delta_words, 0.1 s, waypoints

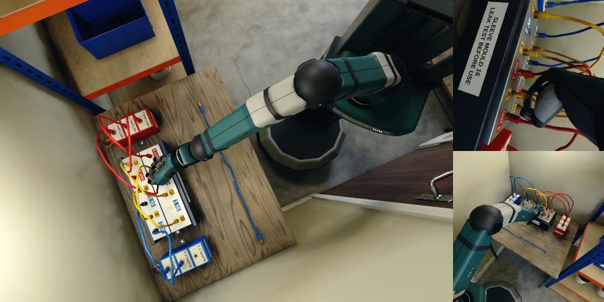R -266 901 54, -76 59 28, -38 -4 -93, 0, tips 16 35 106, 18 57 108, 6 45 63. Base. Camera 1032, -1 99 12, 100 1 0

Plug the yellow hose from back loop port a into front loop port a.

R right 2 up 5 away 1 tipaway 0 close 1t506526481i506475481m500500501 B500500500
